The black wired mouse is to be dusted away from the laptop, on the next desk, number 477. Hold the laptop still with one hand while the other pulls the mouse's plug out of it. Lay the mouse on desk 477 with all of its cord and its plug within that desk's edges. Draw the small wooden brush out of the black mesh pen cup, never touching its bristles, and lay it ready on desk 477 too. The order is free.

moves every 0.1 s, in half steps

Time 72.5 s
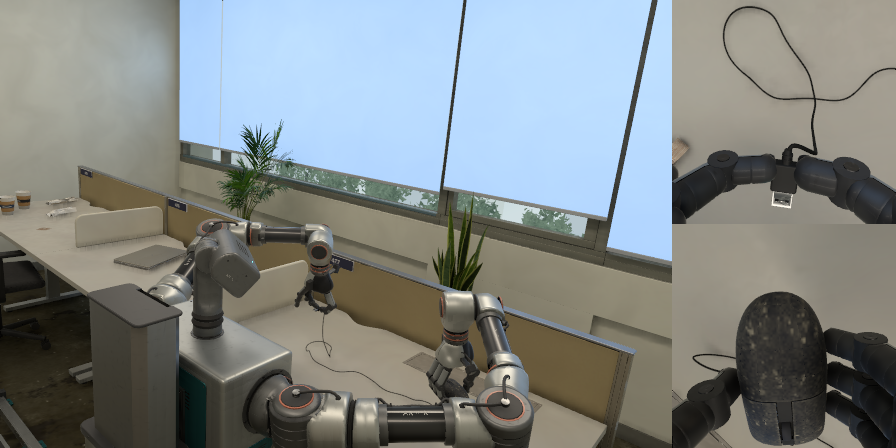C514 R585674540511599508405513471049t500466644i523532646m500532646r477532646e585637456 L498668634503598522575512435008t500515628i523422645m500489630r477422645e414612635

R466572468492500512500e499522470 L482592459491498514500
R466572468492500512500 L479594460491498514500
R468570469493500510500 L479594460493500515500e522534505
R471566472493500508500 L481592460493500515500e524534503
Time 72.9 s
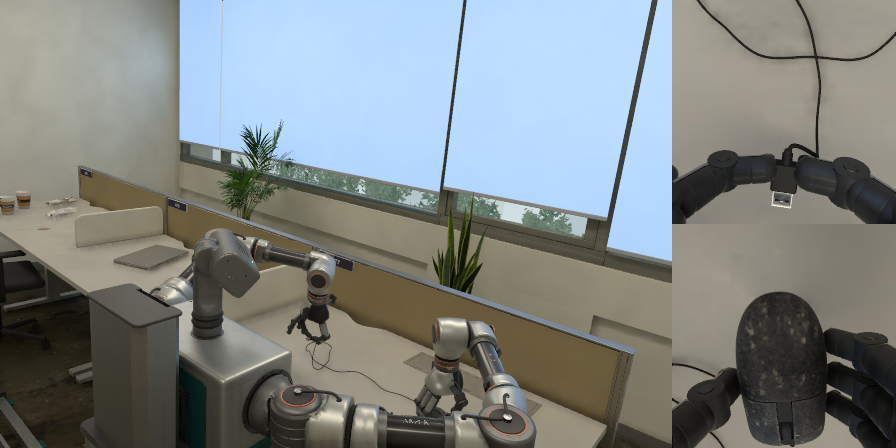C514 R578691533503600502404504471049t500466644i523532646m500532646r477532646e585643451 L494689624492598516574517435008t500515628i523422645m500489630r477422645e418620637

R476558476496500507500 L482582463494498513500e522536505
R480548483498500506500 L484572470495498509500e518534504
R485546487 L484564478496500505500e509532505
R489544488 L486558483e503526505
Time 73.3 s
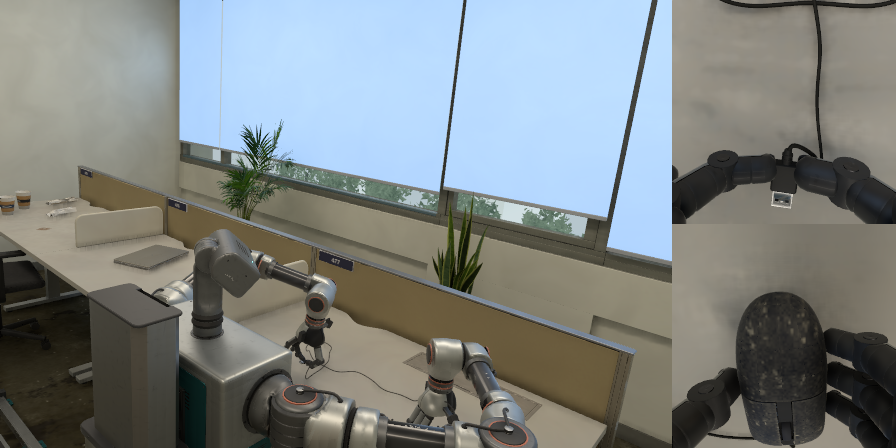C514 R574702529500600500404500471049t500466644i523532646m500532646r477532646e584647447 L490705618486598513574519435008t500515628i523422645m500489630r477422645e422628638

R492534491 L489546488
R495526494 L492538491
R499520497 L497530497
R500518500 L498522499
